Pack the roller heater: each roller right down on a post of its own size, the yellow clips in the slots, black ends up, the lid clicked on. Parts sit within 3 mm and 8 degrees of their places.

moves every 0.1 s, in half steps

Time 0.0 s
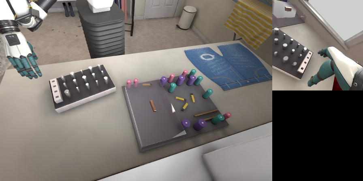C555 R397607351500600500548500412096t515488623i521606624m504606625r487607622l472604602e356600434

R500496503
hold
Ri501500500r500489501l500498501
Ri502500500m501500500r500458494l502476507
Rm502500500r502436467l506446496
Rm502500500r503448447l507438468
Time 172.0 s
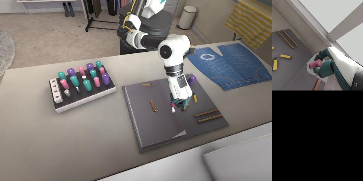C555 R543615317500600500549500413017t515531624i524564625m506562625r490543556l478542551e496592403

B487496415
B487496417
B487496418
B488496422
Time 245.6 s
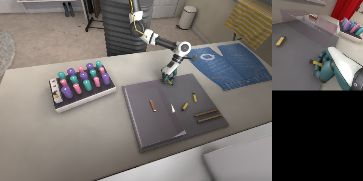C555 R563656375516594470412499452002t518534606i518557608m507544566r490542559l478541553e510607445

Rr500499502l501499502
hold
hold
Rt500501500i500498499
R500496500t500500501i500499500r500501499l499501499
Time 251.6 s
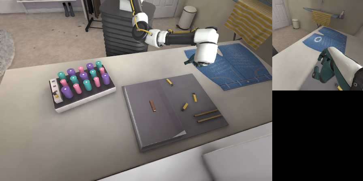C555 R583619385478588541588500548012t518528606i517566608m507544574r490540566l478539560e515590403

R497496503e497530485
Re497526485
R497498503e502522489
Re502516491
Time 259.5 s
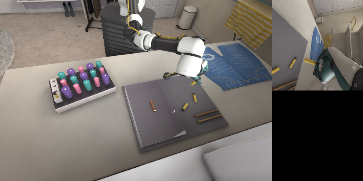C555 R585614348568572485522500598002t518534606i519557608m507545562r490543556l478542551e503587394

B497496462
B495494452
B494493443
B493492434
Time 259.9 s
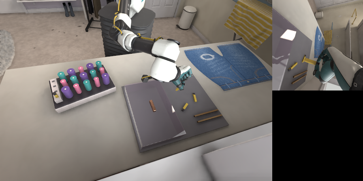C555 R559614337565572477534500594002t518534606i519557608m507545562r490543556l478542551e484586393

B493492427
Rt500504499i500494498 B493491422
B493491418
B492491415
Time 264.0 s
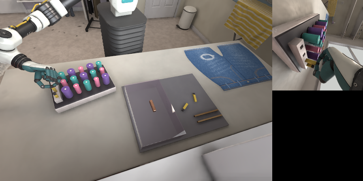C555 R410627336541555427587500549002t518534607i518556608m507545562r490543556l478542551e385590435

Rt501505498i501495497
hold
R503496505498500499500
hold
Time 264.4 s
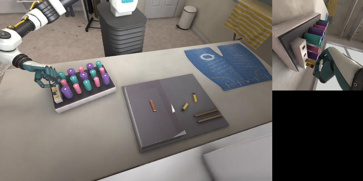C555 R410626337542550424587500549002t518534607i518556608m507545562r490543556l478542551e383589437

R500496506
hold
hold
hold
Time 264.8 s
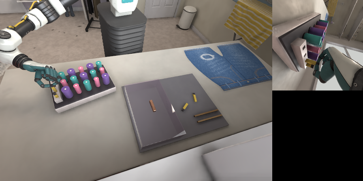C555 R410626337542550424587499549002t518534607i518556608m507545562r490543556l478542551e383588437

R502502504
R502506504
R502508504
R502506504
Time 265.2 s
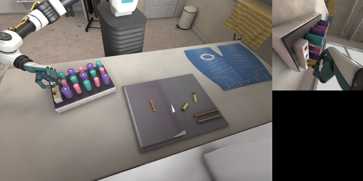C555 R410628337543550424587499549002t518534607i518556608m507545562r490543556l478542551e384589437

hold
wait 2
Rt500504499i501496498
R502494504t500501499i500499499
R502492504t500499500i500501500
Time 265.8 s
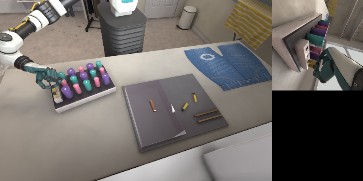C555 R410629337543550424587499549002t518534607i519557608m507545562r490543556l478542551e384590436

R502488504t500497500i499503500
R502474504504504501500t500495500i499504500
R503460503511510499500t500499500i500501500
R504460501525524498500t499496500i499506500m500499504r500498502l500499501
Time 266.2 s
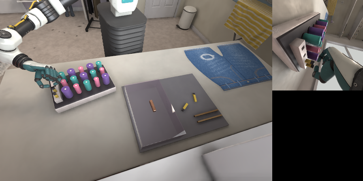C555 R410625336540552425589498546008t518530607i518560608m507545562r490543556l478542551e382587437

R507472498538536496500t499498500m500498507r500499504l500500503
R508486497545544497500m500498508l500499504
R509490492546548495500m500500506r500499507l501497504
R512492489546552495500m500501505r500499505l501498505
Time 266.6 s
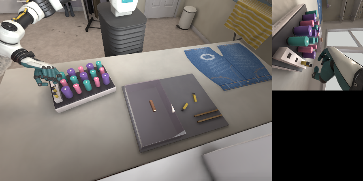C555 R410623335523571433597487520011t517528607i517565608m507543571r490541561l478540555e379582439

R513494488544552495500r500499505
R516494485541554495500
R518494482538556493500l500500502
R523496480536558492500
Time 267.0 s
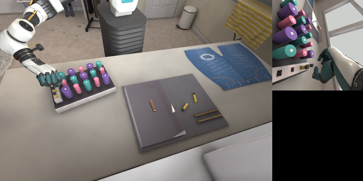C555 R412623333505587450597483481012t517528607i517565608m507544574r490540566l479539559e381586438

R524496475535560493500
R526498472535560493500
R529498469532562493500
R532500469529562491500
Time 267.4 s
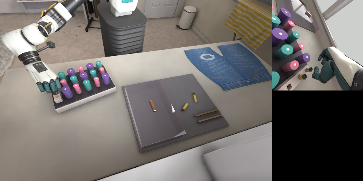C555 R417624328495596472581487443012t517528607i517566608m507544574r490540566l478539560e393598431

R534498466526562491500
R534500463525562490500
R535500462522564490500
R537504463520564488500
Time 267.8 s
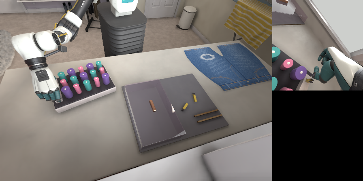C555 R423624321495599490550494414012t517528607i517566608m507544574r490540566l478539560e412604421

R536506465516558490500
R528514474512544492500
R519522484507528495500
R507518495
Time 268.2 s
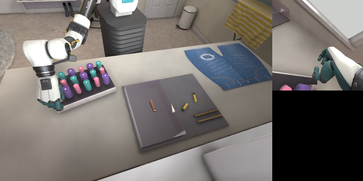C555 R429627315500600500521500402012t517528607i517566608m507544574r490540566l478539560e426604415

R502506501500504500500
hold
R502496504
hold
B500500503
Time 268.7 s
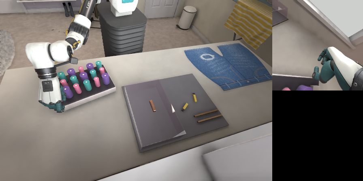C555 R429628315500600500520500402012t517528607i517566608m507544574r490540566l478539560e427604415

B501501511
B501502524
B502503537
B502504549
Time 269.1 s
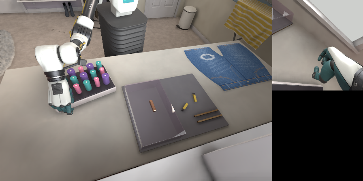C555 R442629312500600500525500403012t517528607i517566608m507544574r490540566l478539560e434604412

B503505560
B503505569
B503506574
B503506578
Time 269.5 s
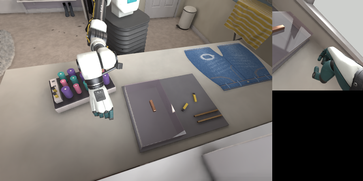C555 R484629308500600500543500410012t517528607i517566608m507544574r490540566l478539560e457604405

B503507580
B504506581
B504506579
B503506574
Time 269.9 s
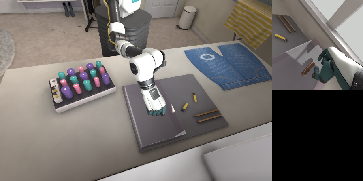C555 R534628314499600500563500422012t517528607i517566608m507544574r490540566l478539560e486604402

B503506567
B503505558
B502504547
B501503536
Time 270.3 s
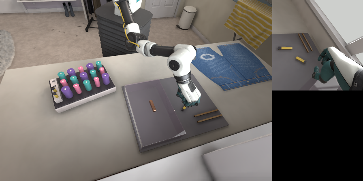C555 R570629326499600500575501434012t517528607i517566608m507544574r490540566l478539560e508604405

B501501523
B501500510
hold
hold
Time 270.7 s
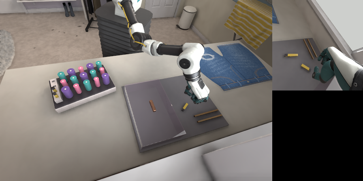C555 R578629330499600500578500437012t517528607i517566608m507544574r490540566l478539560e513604406

hold
hold
hold
hold
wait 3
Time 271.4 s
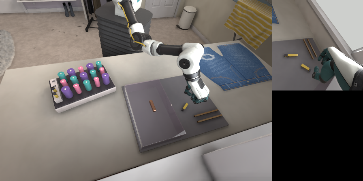C555 R578629330500600500578500437012t517528607i517566608m507544574r490540566l478539560e513604406

R499518504
R499546504
R499580504
R500596503498502499500
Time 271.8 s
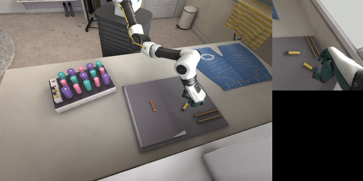C555 R578639330499600500578501437012t517528607i517566608m507544574r490540566l478539560e512607407

R500594503
R499580502
R499554502
R497536503t500505500i501494500
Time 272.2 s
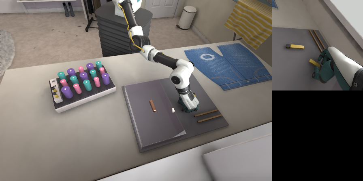C555 R578654330500600500577500436012t517528607i517565608m507544574r490540566l478539560e512611410

R497518503
R499506504i501494500
Rt500502500i500494500
Rt500502500i500495500
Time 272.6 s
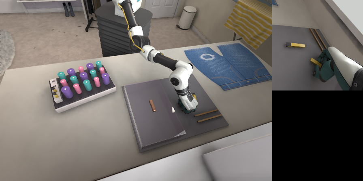C555 R578656330500600499577499436003t517533607i518558608m507544574r490540566l478539560e512611410

Rt500502500i501495500
Rt500499499i500498499
Rt501502498i501497498m500500498r500500498l501500498
R497492503m500500497r500500497
R497476503t501504498i501496498l501500497
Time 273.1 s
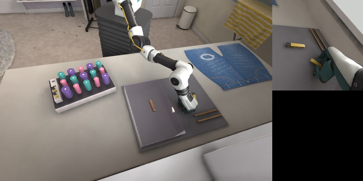C555 R578656330500600500577500436002t518533606i519557608m507544572r490540564l479539558e512611410

R498462517500496500500t500503499m500500497r500500497l501500497
R499456541500488500500m500500497r500500497
R500464574500476500500m500500497r500500497l500500498
R499478602500466500500m500500497r500500497l500500498
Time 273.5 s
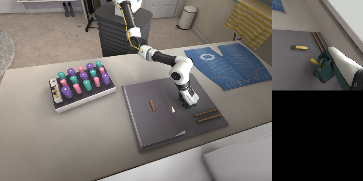C555 R578650336500600499581500442001t518534606i519557608m507544568r490540561l479539555e507614410

R501490622500460500500
R500500629503458500500m500500497r500501498l500501498
R502508615503462500500
R501520588503470500500
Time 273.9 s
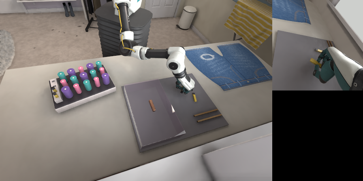C555 R578649359500600499593500464001t518534606i519557608m507544565r491541558l479540553e496623414

R502528557501480498500i501495498m500501499r499501499l500501499
R501530527
R499524510
R499512502502500501500
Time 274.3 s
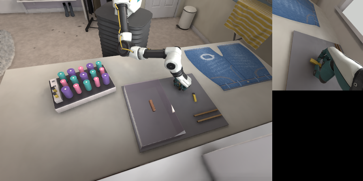C555 R579655366500600500596499473002t518534606i519557608m507545564r490541558l478541552e493626417

hold
hold
R499496502t500502499i500496498r500501500
Rt500501500i500499500
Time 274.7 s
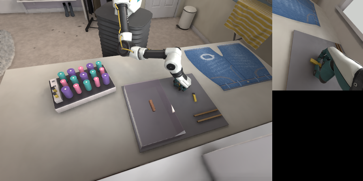C555 R579656366500600500596500473002t518534606i519557608m507545564r490542558l478541552e493626417

R499494502t500499500i500501500r500499500
R499490502t500497500i500503500r500499500
R500472500501500498500t500495500i500505500
R498454499505500497500t500492501i499509499m500499504r500500503l500499503
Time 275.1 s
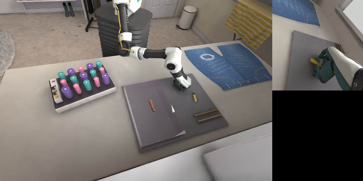C555 R579654366500600501596500473006t518531606i519560608m507545564r490541558l478541552e493626417

R497452492518500494500t500497500i499507499m500500506r500499504
R495464488532500490500i499504500m499500506
R494478482540500490500i499500500m499500506l500500502
R493484481542500488500r500500502
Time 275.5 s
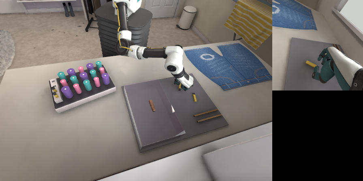C555 R578648364505598518596500473013t518528606i518566608m506544571r490540561l478540555e492619410

R493492484542500488500m500499503r500500502l500500502
R492498485538500490500r500500502
R495508490529500491500r500500502l501500502
R495512493518500494500t499500500r500500502
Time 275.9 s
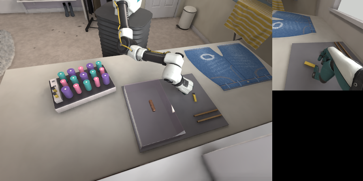C555 R578648361511590541596500473012t518528606i517566608m506543574r490540564l478540557e495613406

R498510499508500497500r500500502
R499502502504500498500l500500501
Rl500499501
hold
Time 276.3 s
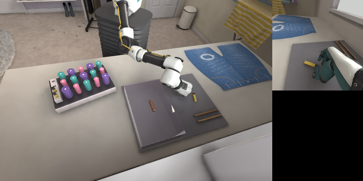C555 R577649361513588546596500473011t517528606i517566608m506543574r490540566l478539559e496612405

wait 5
R499496502
hold
hold
hold
R497504503500498500500
R496514505500496500500
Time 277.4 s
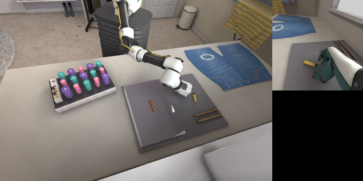C555 R577650361513588546596500474011t517528606i517566608m506543574r490540566l478539559e496612405

R496528505
R499532504t500505500i500495500
R500524503
R500510503i501495500
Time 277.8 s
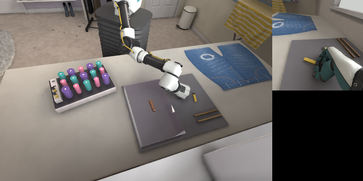C555 R577655361512588546597500475006t517531606i518562608m506543574r490540566l478539559e498613406

Ri501495500
Ri501495500
Rt500502500i501495500
Rt499503500i500495500
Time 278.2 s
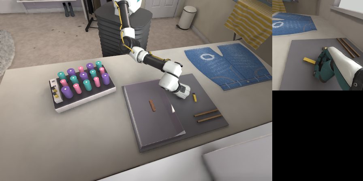C555 R577656361512588546597500475003t518533606i519557608m506543574r490540566l478539559e498613406

Rt500500499i500499499
R496492505t500503498i500497497m500500499r500500499l501500499
R496480505t501507496i501493495m500500497r500500497l501500497
R496460502494496498500t501508496i502492495
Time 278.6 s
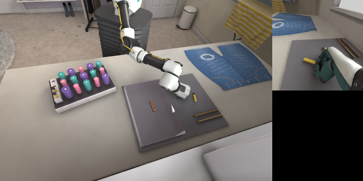C555 R577654361512588546597500475001t518534606i519557607m506543572r490540564l479539558e497613406

R496440502488486492500t500504498i501495497m500500497r500500497
R493434499478474486500t500503499i501496498m500500497r500500497l501501498
R493438496469462481500m500500497l501501498
R491446495463456476500m500500497r500500497l500501498
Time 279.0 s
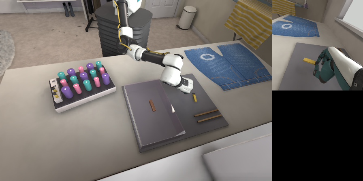C555 R576644360513593533599488494001t518534606i519557608m506543568r490540561l479540555e494610404

R490448494460452473500m500500497r500500497l500500498
R487448494460452473500
R487450494458452475500m500500497r500501498l500501498
R487450494458452475500
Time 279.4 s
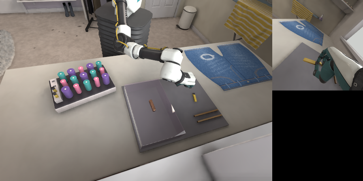C555 R574634357522597513592475530001t518534606i519557608m506543565r490540558l479541553e490606401

R487452494461452475500
R488452492461452475500t500503498m500501499r500501499l500501499
R488452492460450473500
R488450492458452475500m500501499
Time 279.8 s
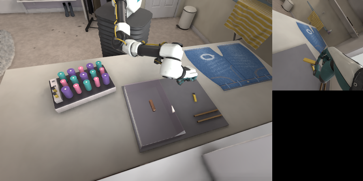C555 R573626354537593497572473564001t518534606i519557608m506544563r490541557l478542552e489602398

R485452493458452475500m500501499r499501499l500500499
R485452493458452475500t500502499
R484454491460450473500t500503498r499501499
R487456491461452475500t500504498i501494497r500501499
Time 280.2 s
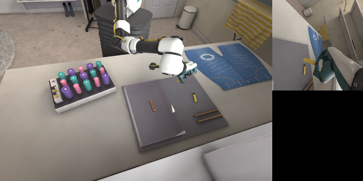C555 R571617352555583488544484588002t518534606i519557608m506545563r490542556l478542551e489597396

R487458491463454476500t500502499i500496498
R488472492467462480500
R491490495476472485500r500501500
R496504499485484493500
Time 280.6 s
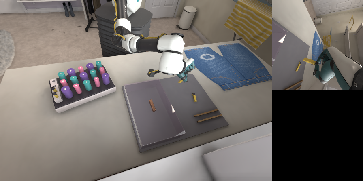C555 R570613350567573487521498598002t518534606i518557608m506545563r490543556l478542551e490594395

R499504502
hold
R497496503500500500500
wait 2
R499496504
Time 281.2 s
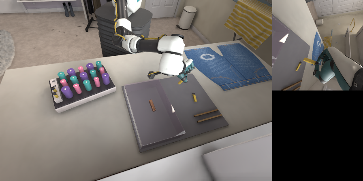C555 R570614350568572487520500598002t518534606i518557608m506545563r490543556l478542551e491594395

B500500495
B500499485
B499498473
B499497463
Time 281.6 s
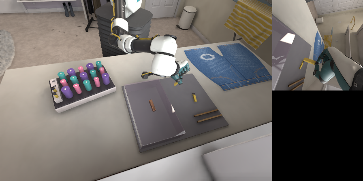C555 R561614346567572483525500597002t518534606i518557608m506545563r490543556l478542551e486594395

B499497453
B499496443
B498496435
B498495429
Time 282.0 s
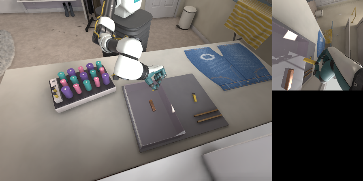C555 R530614335563572472540500591002t518534606i518557608m506545563r490543556l478542551e465594396

B498495423
B498494419
B497494416
B497494415
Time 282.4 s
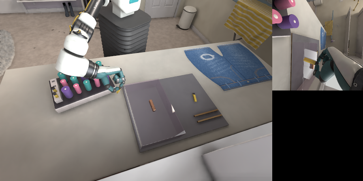C555 R485614329555572458560500580002t518534606i518557608m506545563r490543556l478542551e437594403

B498495416
B498495419
B498495422
B498495428
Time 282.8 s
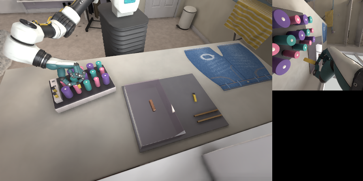C555 R440614334544572447577500564002t518534606i518557608m506545563r490543556l478542551e409594417

B498496434
B498496442
R502496504 B499497451
B499497461
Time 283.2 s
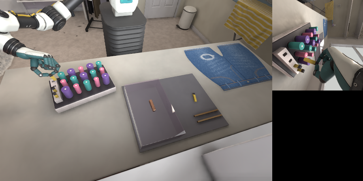C555 R410614343535572440586500551002t518534606i518557608m506545563r490543556l478542551e392594431

B500498472
B500499484
hold
hold
